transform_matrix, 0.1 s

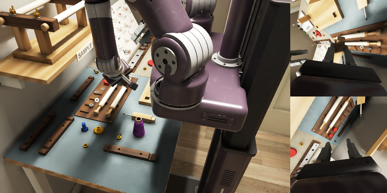R 306 -309 240, 57 32 -76, 41 70 59, 50. L 306 -86 166, 6 -66 -75, 65 60 -47, 27. Base. Camera 24 639 700, 19 -76 -63, -97 -26 1
right matrix: -0.718 0.406 0.566 0.306 0.644 0.697 0.317 -0.309 -0.266 0.591 -0.762 0.240; gripper: 0.050
left matrix: -0.759 0.649 0.060 0.306 0.457 0.595 -0.661 -0.086 -0.464 -0.474 -0.748 0.166; gripper: 0.027
base: 0.000 0.000 0.000

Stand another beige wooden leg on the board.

right matrix: -0.781 0.374 0.501 0.306 0.613 0.614 0.497 -0.295 -0.121 0.695 -0.709 0.244
left matrix: -0.694 0.719 -0.043 0.296 0.507 0.447 -0.737 -0.139 -0.511 -0.533 -0.675 0.186; gripper: 0.017
